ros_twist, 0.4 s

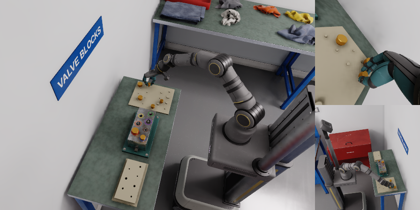R 586 -225 40, 0 0 -100, 99 17 0, 11, tips 13 26 104, 20 50 105, 6 51 105. Base. Camera 391 687 1018, 8 -62 -78, -97 -24 9

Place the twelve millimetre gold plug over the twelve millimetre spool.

twist: {linear: {x: -0.033, y: 0.155, z: 0.096}, angular: {x: 0.00, y: 0.00, z: -0.14}}
gripper: {position: 0.000}
thumb: {thumb_x: -0.001, thumb_y: 0.007, thumb_z: -0.003}
index: {index_x: 0.000, index_y: -0.008, index_z: -0.003}
middle: {middle_x: 0.000, middle_y: -0.005, middle_z: -0.001}
cmd_vel: {linear: {x: 0.000, y: 0.000}, angular: {z: 0.000}}
